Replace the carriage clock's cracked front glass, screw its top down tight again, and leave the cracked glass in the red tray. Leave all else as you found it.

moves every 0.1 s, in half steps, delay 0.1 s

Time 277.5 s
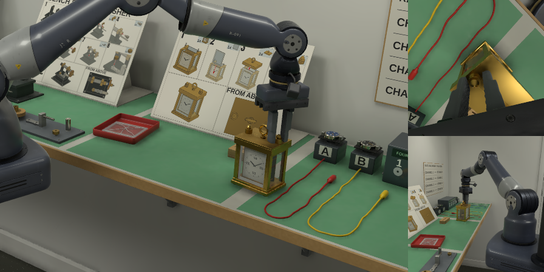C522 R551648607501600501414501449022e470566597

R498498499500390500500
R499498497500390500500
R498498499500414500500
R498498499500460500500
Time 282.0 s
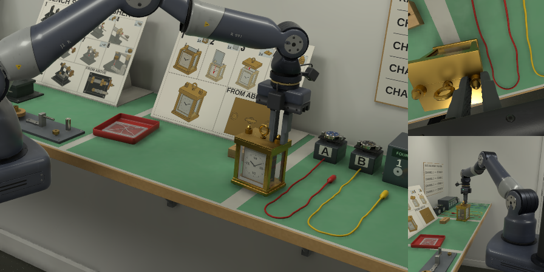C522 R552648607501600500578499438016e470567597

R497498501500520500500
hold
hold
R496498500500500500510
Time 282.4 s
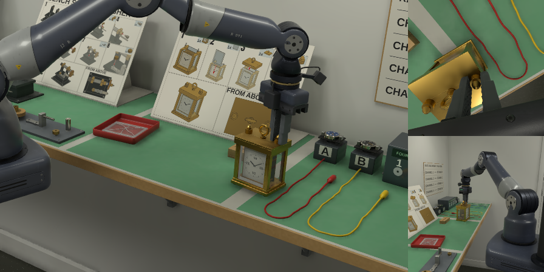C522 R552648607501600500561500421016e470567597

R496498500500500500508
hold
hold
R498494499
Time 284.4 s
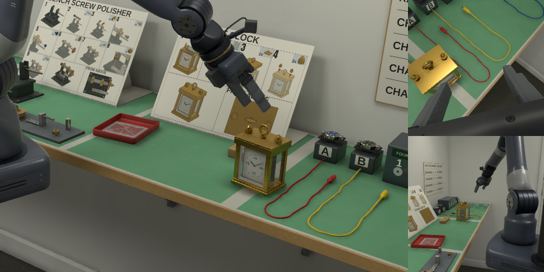C522 R534620582565576508536479409078e426529586

R471496463505504485500
R477498470503502490500
R487498482
hold
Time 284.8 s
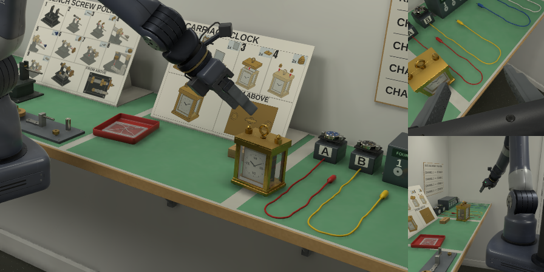C522 R528619574574567508530478407078e420527583

hold
hold
hold
hold
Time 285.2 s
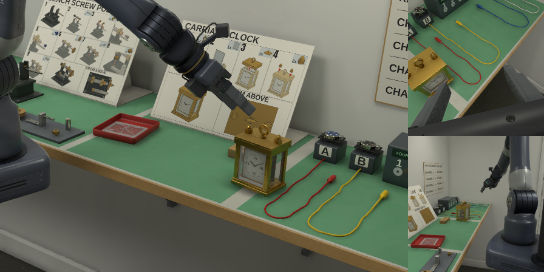C522 R527619573574566508530478407078e419527583

R500500500
hold
R500500500
hold
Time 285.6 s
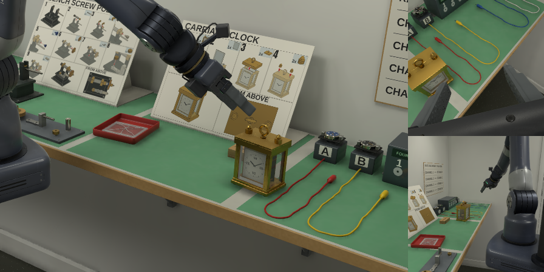C522 R527619573574566509530478407078e420527583

hold
hold
hold
hold
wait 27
done
